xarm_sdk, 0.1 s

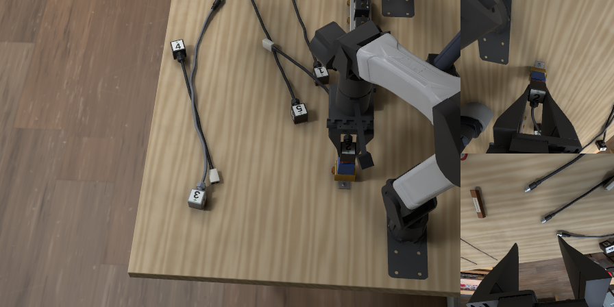R 400 -292 119, -1 0 -100, -1 100 0, 75. L 173 197 87, -1 0 -100, 100 1 -1, 27. Camera 272 926 1281, 8 -51 -86, -100 -8 -5
right.set_servo_cartesian([400.1, -292.5, 118.6, -179.8, -0.8, -179.2])
right.set_gripper_position(850)
left.set_servo_cartesian([173.1, 197.2, 86.8, -179.6, 0.0, 90.5])
left.set_gripper_position(310)

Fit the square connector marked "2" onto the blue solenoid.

right.set_servo_cartesian([400.1, -292.2, 118.6, -179.8, -0.8, -179.2])
left.set_servo_cartesian([173.0, 197.1, 85.3, -180.1, -0.3, 90.5])
left.set_gripper_position(197)
